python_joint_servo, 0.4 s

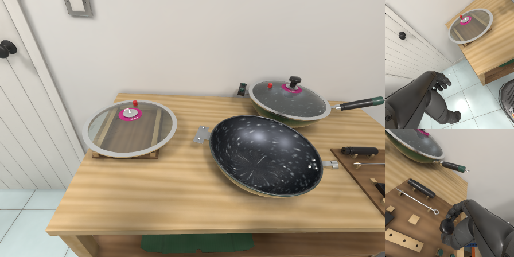R joints 96 121 -79 52 107 -69 -40, 76 -846 91, 0 0 -100, 84 -54 0, 35, tips 16 21 124, 23 70 125, 6 71 125, -10 43 56, -22 42 51. L joints 96 55 -52 113 90 -107 36, 420 238 203, -25 9 -97, -91 33 26, 67, tips 15 -6 124, 21 -88 126, 4 -87 125, -12 -88 122, -27 -87 110. Torso joints 206. Base. Head -30 33. Camera 133 -47 461, 65 -42 -64, -50 -87 6
right.servo_j([1.683, 2.115, -1.381, 0.906, 1.872, -1.201, -0.697])
right.gripper.move(0.035)
right.move_thumb(0.016, 0.021, 0.124)
right.move_index(0.023, 0.070, 0.125)
right.move_middle(0.006, 0.071, 0.125)
right.move_ring(-0.010, 0.043, 0.056)
right.move_little(-0.022, 0.042, 0.051)
left.servo_j([1.669, 0.963, -0.906, 1.979, 1.574, -1.861, 0.629])
left.gripper.move(0.067)
left.move_thumb(0.015, -0.006, 0.124)
left.move_index(0.021, -0.088, 0.126)
left.move_middle(0.004, -0.087, 0.125)
left.move_ring(-0.012, -0.088, 0.122)
left.move_little(-0.027, -0.087, 0.110)
torso.move(0.206)
base.move(0.000, 0.000, 0.000)
head.move(-0.524, 0.577)

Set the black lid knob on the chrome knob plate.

right.servo_j([1.591, 2.177, -1.253, 1.185, 1.854, -1.248, -0.506])
right.gripper.move(0.020)
right.move_thumb(0.016, 0.034, 0.122)
right.move_index(0.022, 0.063, 0.123)
right.move_middle(0.006, 0.064, 0.123)
right.move_little(-0.021, 0.041, 0.051)
left.move_index(0.021, -0.088, 0.125)
left.move_middle(0.004, -0.088, 0.125)
left.move_little(-0.028, -0.090, 0.108)
